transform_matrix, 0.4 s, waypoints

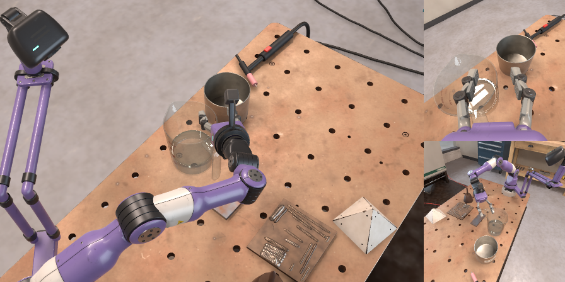R 340 379 169, -12 90 -43, 99 10 -8, 50. Camera 263 -277 1001, 6 58 -82, 99 -12 -1
matrix: 0.024 0.992 -0.124 0.340 0.433 0.102 0.896 0.379 0.901 -0.075 -0.427 0.169; gripper: 0.050

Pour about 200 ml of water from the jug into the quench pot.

matrix: 0.215 0.961 0.177 0.338 0.430 -0.255 0.866 0.344 0.877 -0.110 -0.467 0.180; gripper: 0.032
